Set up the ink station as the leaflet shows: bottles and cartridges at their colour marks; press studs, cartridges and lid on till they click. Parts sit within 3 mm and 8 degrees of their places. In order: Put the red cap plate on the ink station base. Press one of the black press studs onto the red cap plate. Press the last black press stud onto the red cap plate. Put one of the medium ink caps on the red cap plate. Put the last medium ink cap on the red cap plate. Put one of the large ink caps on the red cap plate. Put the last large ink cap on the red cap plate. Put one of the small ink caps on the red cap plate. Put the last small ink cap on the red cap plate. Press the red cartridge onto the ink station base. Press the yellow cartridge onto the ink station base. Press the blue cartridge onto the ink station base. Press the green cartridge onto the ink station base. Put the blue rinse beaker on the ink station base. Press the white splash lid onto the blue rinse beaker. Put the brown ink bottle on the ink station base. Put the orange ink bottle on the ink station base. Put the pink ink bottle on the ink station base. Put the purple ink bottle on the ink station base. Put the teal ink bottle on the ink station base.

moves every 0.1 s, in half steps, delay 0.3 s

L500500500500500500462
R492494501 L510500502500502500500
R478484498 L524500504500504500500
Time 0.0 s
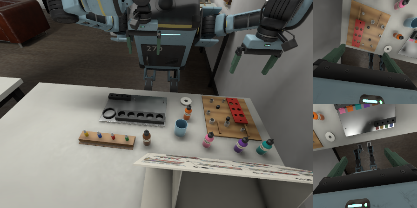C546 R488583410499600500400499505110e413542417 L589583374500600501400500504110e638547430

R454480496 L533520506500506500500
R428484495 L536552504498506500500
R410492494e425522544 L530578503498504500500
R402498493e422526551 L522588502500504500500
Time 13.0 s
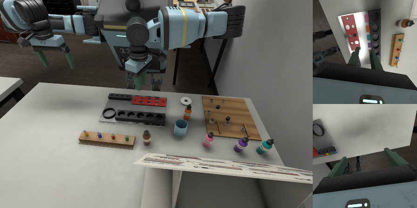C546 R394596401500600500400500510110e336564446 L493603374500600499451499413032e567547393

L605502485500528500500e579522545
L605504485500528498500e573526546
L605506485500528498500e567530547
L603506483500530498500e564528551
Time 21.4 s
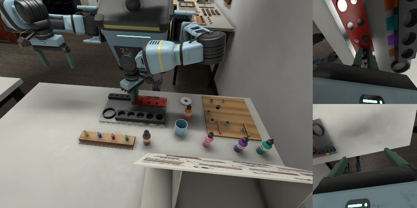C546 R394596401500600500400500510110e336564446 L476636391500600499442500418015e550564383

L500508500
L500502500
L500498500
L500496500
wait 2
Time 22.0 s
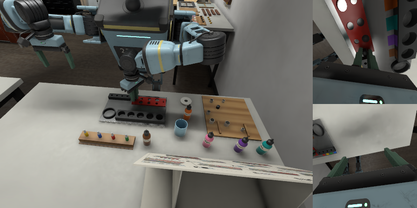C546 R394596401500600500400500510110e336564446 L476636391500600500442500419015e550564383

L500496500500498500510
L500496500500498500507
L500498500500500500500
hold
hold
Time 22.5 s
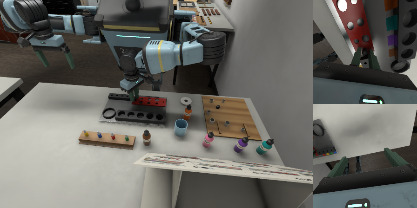C546 R394596401500600500400500510110e336564446 L476635391500600500443500418022e550563383

hold
L500484500
L504466499
L525456497
L551456497500500500510
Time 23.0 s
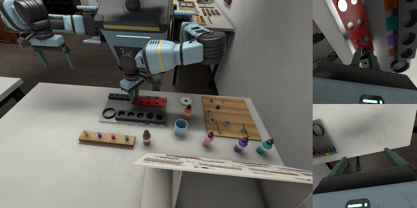C546 R394596401500600500400500510110e336564446 L476634391500600500442500418022e550563384

L580464492
L598474491e602488535
L606482490e605490546
L608488490
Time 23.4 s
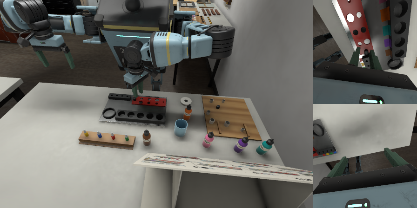C546 R394596401500600500400500510110e336564446 L486625390500600500442500418032e562559387

L610494490
L608494488
L610496488e589516572
L608496488e583514577
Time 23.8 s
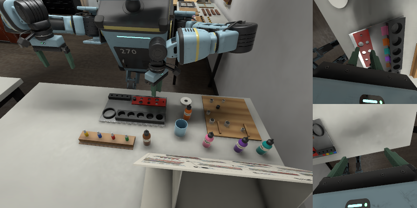C546 R394596401500600500400500510110e336564445 L512622387499600500442499418032e585559398

L608498488
L610502490500500498500
L610502488
L610502488
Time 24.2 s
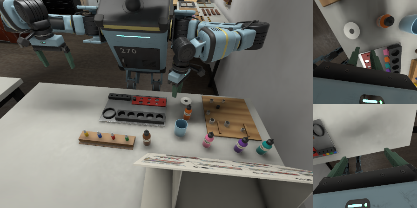C546 R394596401500600500400500510110e336564446 L533621385499600500442499418032e604563415

L608504490
L608504490
L606508488
L600514489
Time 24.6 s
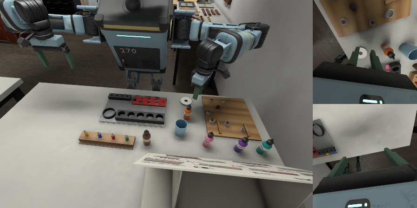C546 R394596401500600500400500510110e336564446 L556622383499600500442500418032e615570433

L576518492
L549520496
L525514497
hold
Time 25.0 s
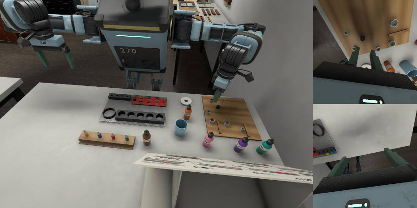C546 R394596401500600500400500510110e336564446 L578625381499600500442500418032e619574445

hold
hold
hold
L498514500
L496530501
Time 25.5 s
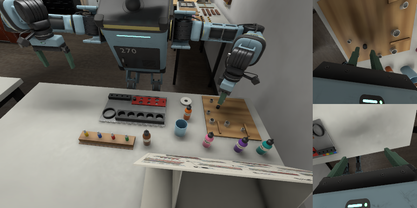C546 R394596401500600500400500510110e336564446 L580627381500600500442500418032e619575446

L496538501
L498538502
L498534500
L500526500
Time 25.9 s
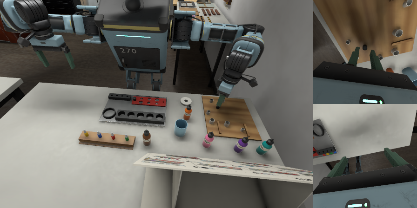C546 R394596401500600500400500510110e336564446 L579632381500600500442500418032e619576446

L500514500
hold
L500500500
L500500500500500500468
